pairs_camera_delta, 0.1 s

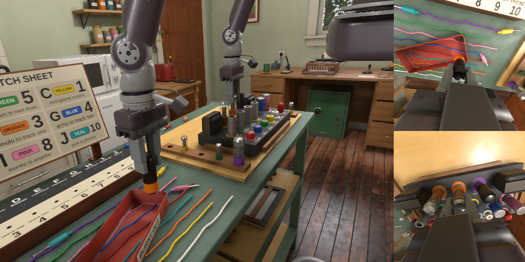R 136 -123 937, 7 93 36, 57 -33 75, 30. L -103 67 521, 5 93 36, 57 -32 76, 30. Base. Camera 372, -6 -93 -36

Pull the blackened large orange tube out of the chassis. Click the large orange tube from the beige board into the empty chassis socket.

R: position x=+1 y=+9 z=+3 rotation rx=+0.0 ry=+0.0 rz=+0.1 grip=-10 | L: position x=+0 y=+0 z=+0 grip=-30
